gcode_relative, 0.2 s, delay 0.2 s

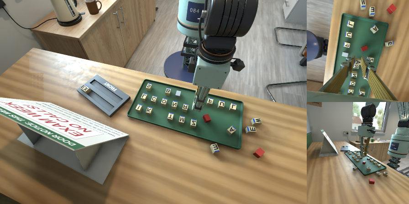R 811 134 73, 1 0 -100, 100 7 1, 27. Camera 1179 107 592, -51 -23 -83, -33 94 -5

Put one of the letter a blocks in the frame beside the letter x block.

G91 G1 X6.1 Y-52.0 Z2.5 A0.0 B0.0 C-2.6 S17.0
